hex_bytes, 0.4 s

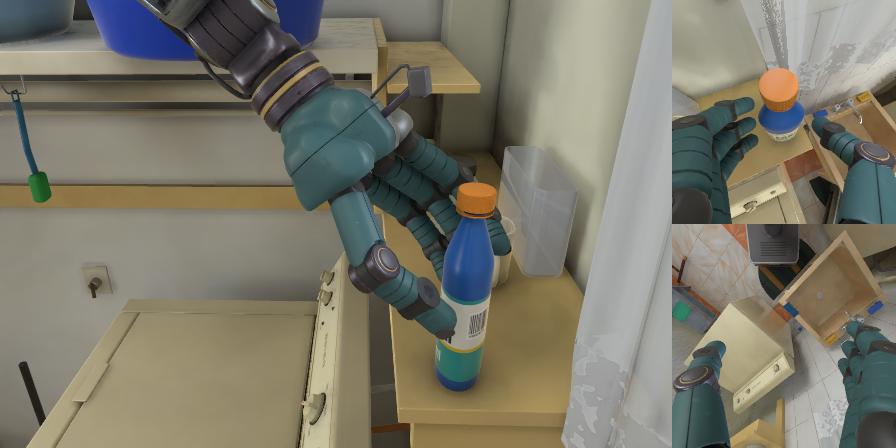R -314 193 -261, 0 100 0, 74 0 67, 202, tips 0 -119 232, 37 116 235, 0 116 235, -37 116 235. L 117 300 479, 64 71 -29, -43 1 -90, 98, tips 0 64 231, 37 -61 235, 0 -62 235, -37 -61 234. Camera 425, -1 44 90, 100 1 0

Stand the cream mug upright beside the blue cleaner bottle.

8008008008008008000008008008008008008008008008008008008008037F87E2800800800844800800800800800800800800800800800800
